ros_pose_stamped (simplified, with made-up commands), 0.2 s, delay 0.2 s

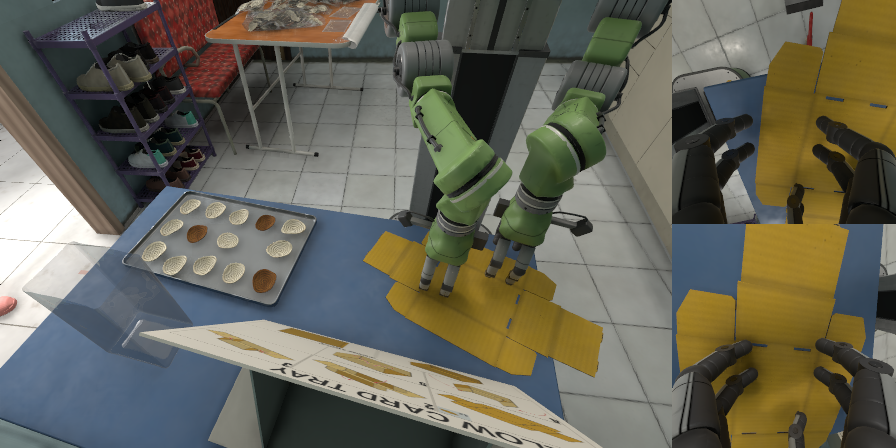R 495 -57 21, -12 1 -99, -98 15 12, 69, tips 18 -42 145, 18 43 145, -18 43 145, -18 -40 146. L 450 59 28, 0 0 -100, 98 -21 0, 70, tips 18 43 146, 18 -43 145, -18 -43 145, -18 43 145. Base. Camera 902 -127 555, -65 -21 -73, -26 96 -5
right_pose: {position: {x: 0.4950, y: -0.0567, z: 0.0213}, orientation: {x: 0.651, y: -0.757, z: -0.043, w: 0.045}}
right_gripper: {position: 0.0693}
right_thumb: {thumb_x: 0.0184, thumb_y: -0.0424, thumb_z: 0.1454}
right_index: {index_x: 0.0184, index_y: 0.0429, index_z: 0.1452}
right_middle: {middle_x: -0.0184, middle_y: 0.0431, middle_z: 0.1453}
right_ring: {ring_x: -0.0184, ring_y: -0.0398, ring_z: 0.1460}
left_pose: {position: {x: 0.4497, y: 0.0590, z: 0.0284}, orientation: {x: 0.777, y: 0.630, z: -0.002, w: 0.000}}
left_gripper: {position: 0.0695}
left_thumb: {thumb_x: 0.0184, thumb_y: 0.0429, thumb_z: 0.1455}
left_index: {index_x: 0.0184, index_y: -0.0427, index_z: 0.1452}
left_middle: {middle_x: -0.0184, middle_y: -0.0426, middle_z: 0.1452}
left_ring: {ring_x: -0.0184, ring_y: 0.0427, ring_z: 0.1452}
base: {forward: 0.0000, left: 0.0000, turn_left: 0.000}

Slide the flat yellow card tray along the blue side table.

right_pose: {position: {x: 0.5061, y: -0.0541, z: 0.0253}, orientation: {x: 0.580, y: -0.815, z: -0.008, w: 0.006}}
right_index: {index_x: 0.0184, index_y: 0.0431, index_z: 0.1456}
right_middle: {middle_x: -0.0184, middle_y: 0.0423, middle_z: 0.1448}
right_ring: {ring_x: -0.0184, ring_y: -0.0462, ring_z: 0.1470}
left_pose: {position: {x: 0.4990, y: 0.0653, z: 0.0274}, orientation: {x: 0.821, y: 0.571, z: -0.003, w: 0.001}}
left_gripper: {position: 0.0698}
left_thumb: {thumb_x: 0.0184, thumb_y: 0.0435, thumb_z: 0.1461}
left_index: {index_x: 0.0184, index_y: -0.0428, index_z: 0.1454}
left_middle: {middle_x: -0.0184, middle_y: -0.0428, middle_z: 0.1454}
left_ring: {ring_x: -0.0184, ring_y: 0.0428, ring_z: 0.1454}
base: {forward: 0.0001, left: 0.0000, turn_left: 0.000}
